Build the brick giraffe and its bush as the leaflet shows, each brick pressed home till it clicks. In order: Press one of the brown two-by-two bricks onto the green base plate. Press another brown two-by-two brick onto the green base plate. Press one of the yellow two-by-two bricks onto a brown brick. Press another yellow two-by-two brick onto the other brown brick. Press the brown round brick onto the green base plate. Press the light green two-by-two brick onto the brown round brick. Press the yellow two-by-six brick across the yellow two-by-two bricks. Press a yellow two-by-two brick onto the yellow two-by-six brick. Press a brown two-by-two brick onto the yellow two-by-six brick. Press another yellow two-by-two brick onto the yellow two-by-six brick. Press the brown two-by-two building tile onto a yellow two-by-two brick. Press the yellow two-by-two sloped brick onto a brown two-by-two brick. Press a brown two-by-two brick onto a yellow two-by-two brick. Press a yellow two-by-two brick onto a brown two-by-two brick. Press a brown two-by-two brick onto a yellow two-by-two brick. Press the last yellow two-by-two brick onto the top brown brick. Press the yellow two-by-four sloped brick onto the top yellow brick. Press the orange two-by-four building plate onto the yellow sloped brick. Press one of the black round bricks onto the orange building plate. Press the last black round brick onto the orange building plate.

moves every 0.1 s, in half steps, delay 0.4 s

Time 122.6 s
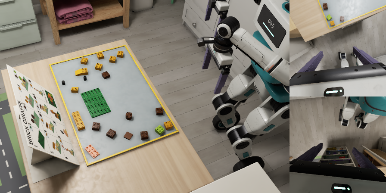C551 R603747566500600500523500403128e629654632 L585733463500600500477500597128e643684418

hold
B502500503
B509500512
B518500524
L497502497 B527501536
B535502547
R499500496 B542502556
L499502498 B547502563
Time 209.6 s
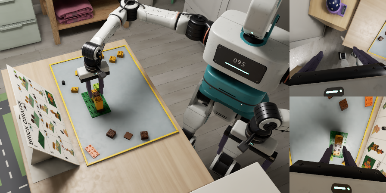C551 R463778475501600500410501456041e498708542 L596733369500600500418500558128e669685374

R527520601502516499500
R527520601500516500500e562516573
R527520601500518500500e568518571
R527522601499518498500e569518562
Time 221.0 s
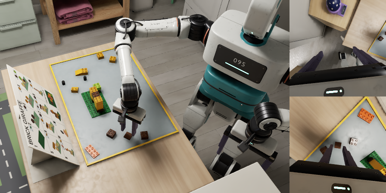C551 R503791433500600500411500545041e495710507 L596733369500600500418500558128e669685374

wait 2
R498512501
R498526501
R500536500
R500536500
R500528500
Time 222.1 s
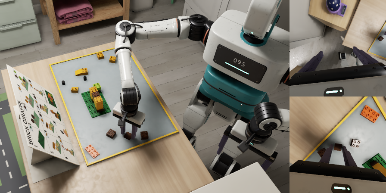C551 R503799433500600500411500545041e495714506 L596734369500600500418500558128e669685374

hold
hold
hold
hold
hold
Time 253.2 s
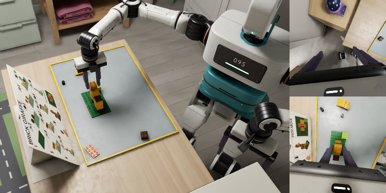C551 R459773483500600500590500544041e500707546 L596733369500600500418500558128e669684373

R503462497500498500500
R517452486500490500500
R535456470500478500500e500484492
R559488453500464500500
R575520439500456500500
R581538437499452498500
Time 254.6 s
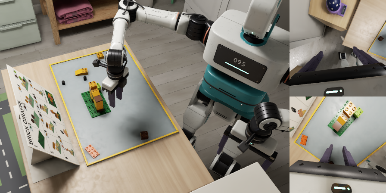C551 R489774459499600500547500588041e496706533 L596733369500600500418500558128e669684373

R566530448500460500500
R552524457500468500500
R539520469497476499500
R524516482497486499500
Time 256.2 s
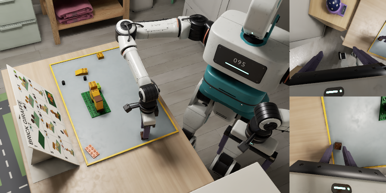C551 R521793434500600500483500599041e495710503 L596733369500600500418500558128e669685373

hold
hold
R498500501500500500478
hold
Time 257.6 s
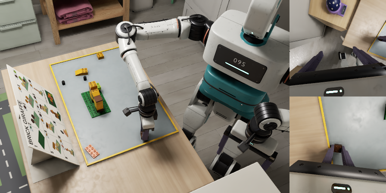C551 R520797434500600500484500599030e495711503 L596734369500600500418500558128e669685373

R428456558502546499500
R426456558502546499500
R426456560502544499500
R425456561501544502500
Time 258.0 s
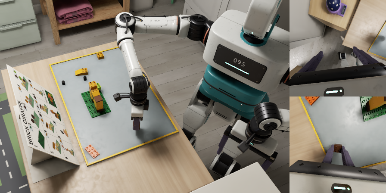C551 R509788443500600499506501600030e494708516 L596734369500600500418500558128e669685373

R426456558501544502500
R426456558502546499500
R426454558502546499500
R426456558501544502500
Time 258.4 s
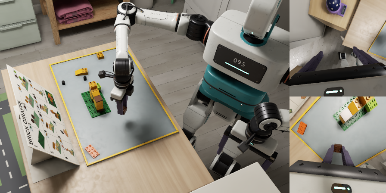C551 R493779456501600499540500591030e496706532 L596734369500600500418500558128e669685373

R433462554501540502500
R439468548501536502500
R449478539503530501500e504492507
R461488531502524499500e501494502
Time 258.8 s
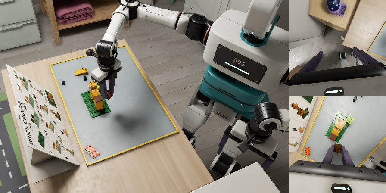C551 R474767471501600499573500569030e499706543 L596734369500600500418500558128e669685373

R476500518500514500500e501500502
R488508510501506502500e501500502
R495506504
hold
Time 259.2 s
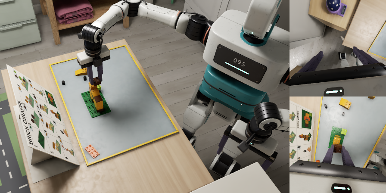C551 R463761480500600499587500550030e499705545 L596733370500600500418500558128e669685373

hold
hold
hold
hold
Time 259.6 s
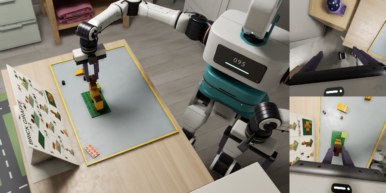C551 R459762483500600500590501544030e500705546 L596734369500600500418500558128e669684373

hold
R500510500
R500520500
R500522500
R500520500
R502520499
R502520499
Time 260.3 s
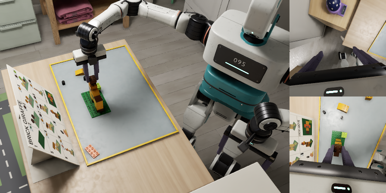C551 R459763483500600500590500544030e500705546 L596734369500600500418500558128e669684373

R500522500
R500528500
R500526500
hold
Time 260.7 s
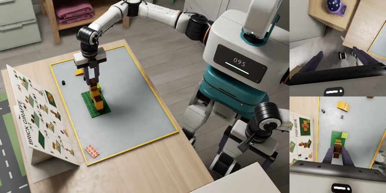C551 R459767483499600500590501544030e500706546 L596733370500600500418500558128e669684373

hold
R500514500
R500502500499500498511
R500500500
R500498500
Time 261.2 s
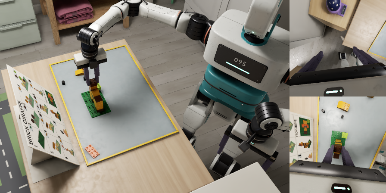C551 R459768483499600499590501544030e500706546 L596733370500600500418500558128e669685373

hold
hold
hold
hold
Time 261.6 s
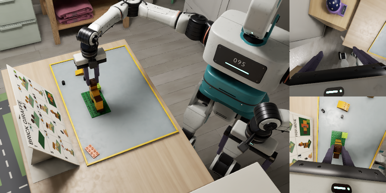C551 R459768483500600499590501544030e500706546 L596734369500600500418500558128e669685373

hold
R500482500
R501466504
R500466527
R501478556
R500504582
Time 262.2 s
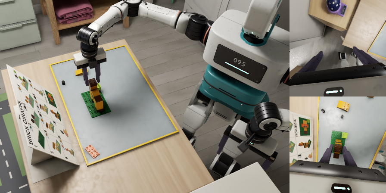C551 R459767483500600499590500544041e500706546 L596733369500600500418500558128e669684373

R500528594
R499540599
R500542596
R500542596e546522553
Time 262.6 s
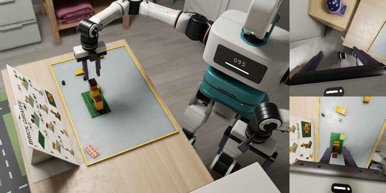C551 R459761491500600499590501544041e504707554 L596733369500600500418500558128e669684373

R501542598e544526549
R500542596
R501542598
R499540599
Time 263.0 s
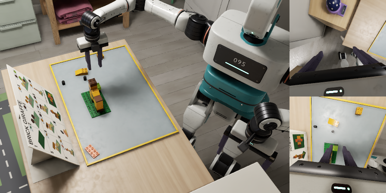C551 R459769510500600499590501544041e511710565 L596733370500600500418500558128e669685373

R500540596
R500538588e532510524
R499534580e529514518
R499526563
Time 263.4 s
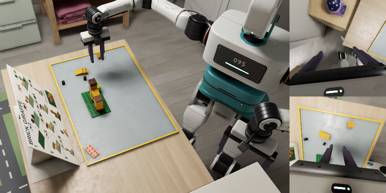C551 R459779535500600499590501544041e523715578 L596733369500600500418500558128e669685373

R500522546
R500516527
R500512515
hold
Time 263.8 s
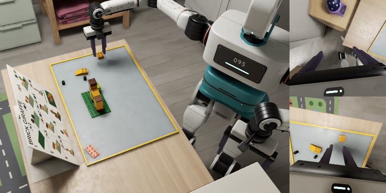C551 R459786552500600499590501544041e529717581 L596733369500600500418500558128e669684373

hold
hold
hold
hold
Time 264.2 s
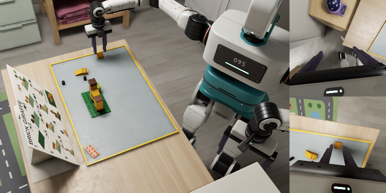C551 R459790559500600499590501544041e531717583 L596733369500600500418500558128e669684373

R500510500
R498520501
R498530501
R500534500
R500524500
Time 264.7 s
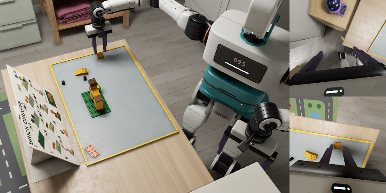C551 R459791559500600499590501544041e531717583 L596733369500600500418500558128e669684373

R500514500
R500506500
hold
hold
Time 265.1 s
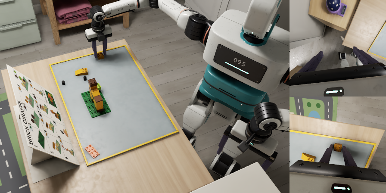C551 R459797559500600499590500544041e530717582 L596733370500600500418500558128e669684373

R500500500500500500478
hold
hold
hold
hold
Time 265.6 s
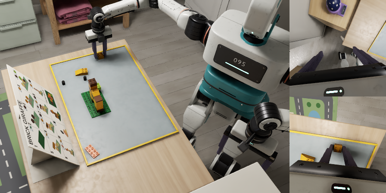C551 R459798559500600499590500544041e530717582 L596733369500600500418500558128e669684373

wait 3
R501488489
R501472475e495500497
R500462454e489502493
R499456435
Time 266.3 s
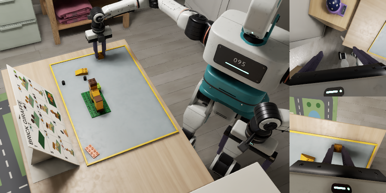C551 R459798559500600499590500544030e530717582 L596733369500600500418500558128e669684373

R499452421
R500450412
R501448408
R501450408
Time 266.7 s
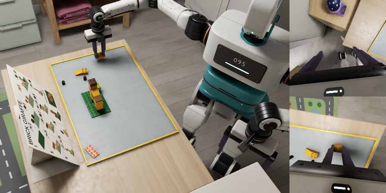C551 R459790549499600499590501544030e528717581 L596733370500600500418500558128e669684373

R501450408
R501450408
R499450408
R499450408
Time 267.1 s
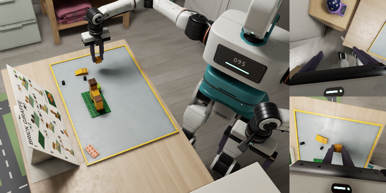C551 R459779529500600500590501544030e520714574 L596734370500600500418500558128e669684373

R501450408
R501452410
R499456415
R499462423
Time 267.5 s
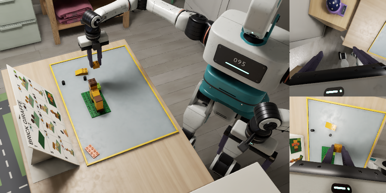C551 R459768509500600500590500544030e510710564 L596734370500600500418500558128e669684373

R500474437
R500486452
R499498471
R500506485e497494490
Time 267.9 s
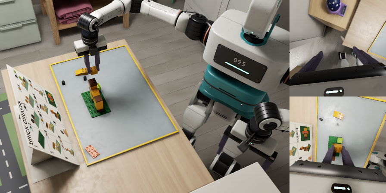C551 R459758490500600500590500544030e502706550 L596734369500600500418500558128e669684373

Re499494498
hold
hold
hold
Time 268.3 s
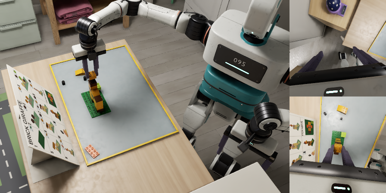C551 R459757483500600500590500544030e499704545 L596734369500600500418500558128e669684373

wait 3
R500512500
R500522500
R500522500
R500518500
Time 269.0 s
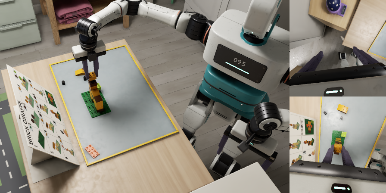C551 R459757482500600499590500544030e499704545 L596734369500600500418500558128e669684373

R500518500
R500520500
R500522500
R500528500
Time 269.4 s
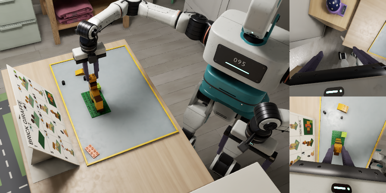C551 R459761482500600499590500544030e500704545 L596734369500600500418500558128e669684373

R500526500
hold
hold
R500514500
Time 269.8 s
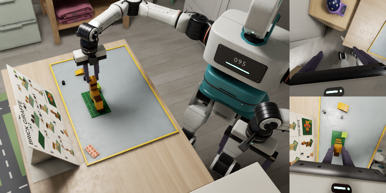C551 R459763483499600499590501544030e500705546 L596733370500600500418500558128e669684373

R500502500502500499511
R500500500
R500498500
hold
hold
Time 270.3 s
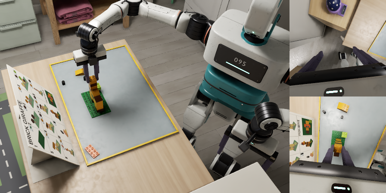C551 R459763482499600499590501544030e500705546 L596734370500600500418500558128e669684373

hold
R500500500
hold
hold
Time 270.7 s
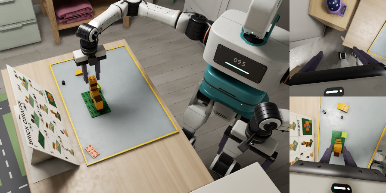C551 R459763482499600500590501544041e500705546 L596733369500600500418500558128e669684373

R501484502
R497466505500496500500
R493456517500484500500
R487462533500470500500
R480496552500456500500
R474532565500446500500
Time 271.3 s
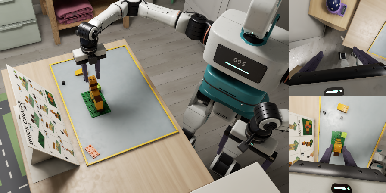C551 R459759483499600500589501545041e500704545 L596733370500600500418500558128e669684373

R471554570500442500500
R473562569500442500500
R473564569500442500500
R473564569500440500500
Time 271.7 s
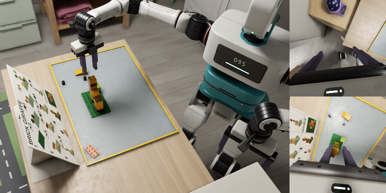C551 R455758494500600500571501570041e502706551 L596733369500600500418500558128e669684373

R473564569500440500500
R475562568501442502500
R475558562501446502500
R477552555500452500500
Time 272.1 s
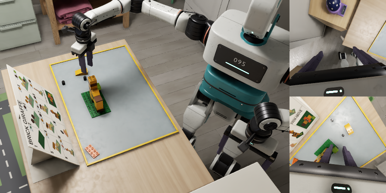C551 R450770507500600499539500592041e505708557 L596733369500600500418500558128e669684373

R484542543500462500500
R489532531501472502500
R492522521501482502500
R495512510500492500500
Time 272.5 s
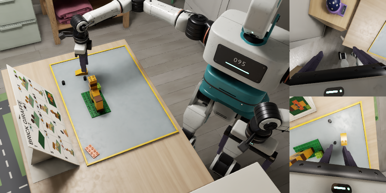C551 R444785523501600500493500600041e507709561 L596733370500600500418500558128e669684373

R499506504500498500500
hold
hold
hold
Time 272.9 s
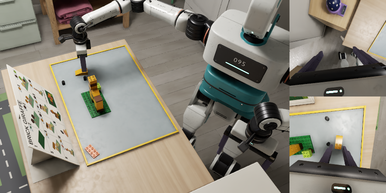C551 R442790528501600500479501598041e508710561 L596733370500600500418500558128e669684373

hold
R500510500
R500520500
R500530500
R500532500
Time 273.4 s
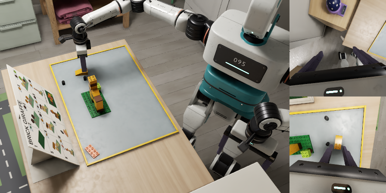C551 R442790528500600500479500598041e508710561 L596733369500600500418500558128e669684373

R500526500
R500514500
hold
R500500500
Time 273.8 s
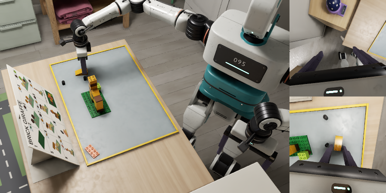C551 R442796528500600500479500598041e507710560 L596733369500600500418500558128e669684373

R500500500500500500478
hold
R500502500
hold
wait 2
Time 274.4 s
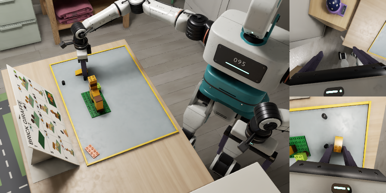C551 R442798528500600500479500598041e507710559 L596733369500600500418500558128e669684373

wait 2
R501482497
R502464493500504500500
R505444484500514500500
R510432472500524500500
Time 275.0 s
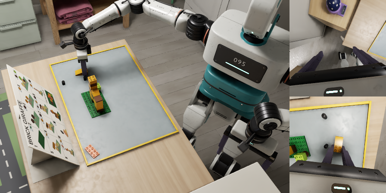C551 R442798528500600500479500598030e507710559 L596733369500600500418500558128e669684373

R517428455500538500500
R524428440500550500500
R527430431499558498500
R528434429499560498500
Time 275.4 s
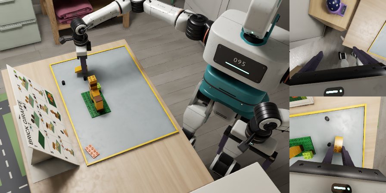C551 R443789525500600499486501599030e508710561 L596733370500600500418500558128e669684373

R530436426501560497500
R528436427500562500500
R528436427500562500500
R528436429499562498500
